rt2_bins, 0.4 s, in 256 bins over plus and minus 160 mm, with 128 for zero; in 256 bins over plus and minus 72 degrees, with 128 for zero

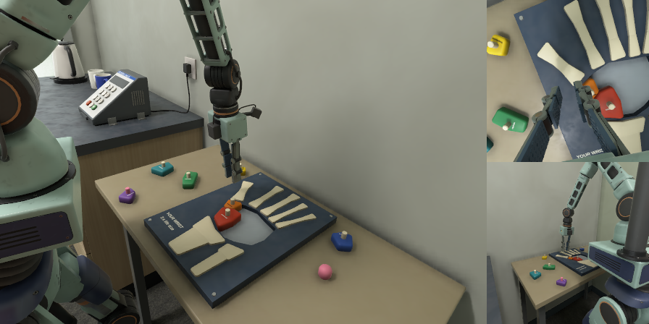R 470 111 103, 13 1 -99, 15 -99 1, 24. Base. Camera 152 -527 516, 43 77 -47, 89 -46 5

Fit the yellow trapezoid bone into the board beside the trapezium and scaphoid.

0 169 188 128 127 135 173 211 128 128 128
